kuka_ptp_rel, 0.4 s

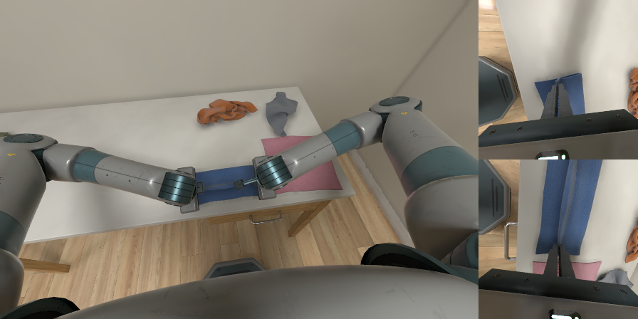R joints 71 33 -109 136 -146 89 18, 454 -124 853, 40 1 -91, 91 3 40, 4. L joints 69 30 -108 136 34 -94 22, 447 106 853, 41 1 -91, 91 2 41, 4. Torso joints 775. Base. Head -8 55. Camera 127 -10 1489, 56 -8 -82, -14 -99 0

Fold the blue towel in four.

R: PTP_REL {A1 -0.14, A2 -0.12, A3 -0.14, A4 0.21, A5 -0.55, A6 0.36, A7 0.25}
R: GRIP(0.0)
L: PTP_REL {A1 0.22, A2 -0.11, A3 -0.29, A4 0.07, A5 0.05, A6 0.06, A7 0.30}
L: GRIP(0.0)
SET_torso({t1 -1.0})
